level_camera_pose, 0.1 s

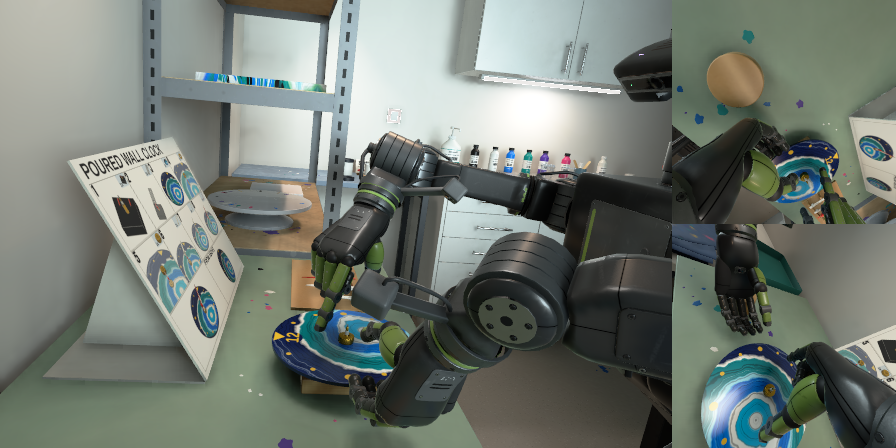R 41 252 561, 0 100 0, -62 1 -78, 72, tips 15 -12 123, 15 106 124, 6 43 74, -10 41 66, -21 40 59. L 56 255 442, -33 25 91, 8 -95 29, 35, tips 15 -23 124, 21 -72 125, 4 -74 126, -12 -76 122, -27 -80 110. Base. Camera 1181, 2 24 97, 100 -9 0
R510563390500600500438501422072t500500500i500500500m500500500r500500500l500500500 L514564360467525591508405529035t500500500i500500500m500500500r500500500l500500500 B500500500

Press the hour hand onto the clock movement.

R510563391500600500438501421068t500505501i500497501r500500499l499500500
